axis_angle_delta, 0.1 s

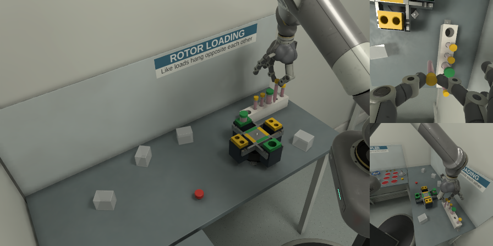R 275 -539 228, 3 -4 -100, 67 -74 5, 15, tips 0 -21 175, 30 97 176, 0 18 178, -30 105 172. Base. Camera 412 621 980, 17 -74 -65, -98 -17 -6

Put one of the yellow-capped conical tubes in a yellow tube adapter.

position: 0.8 6.1 1.3; rotation: 0.85 0.52 0.07 0.7; gripper: 0.1; thumb: 0.0 0.9 -0.3; index: 0.0 -0.2 0.1; middle: 0.0 -1.4 -0.5; ring: 0.0 -0.1 0.0
